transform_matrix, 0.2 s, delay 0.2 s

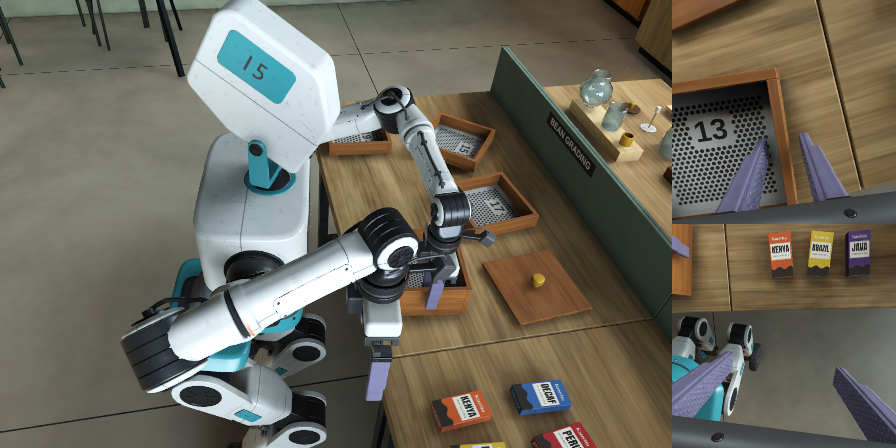R 249 -363 282, 0 0 -100, 0 -100 0, 128. L 414 -83 69, 0 0 -100, 3 -100 0, 40. Base. Camera 158 -830 1029, 4 71 -70, 100 -2 4
right matrix: 1.000 0.001 0.000 0.249 0.001 -1.000 0.000 -0.363 0.000 0.000 -1.000 0.282; gripper: 0.128
left matrix: 1.000 0.027 -0.002 0.414 0.027 -1.000 -0.002 -0.083 -0.002 0.002 -1.000 0.069; gripper: 0.040
base: 0.000 0.000 0.000

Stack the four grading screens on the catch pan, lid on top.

left matrix: 1.000 0.027 -0.002 0.415 0.027 -1.000 -0.002 -0.078 -0.002 0.002 -1.000 0.127
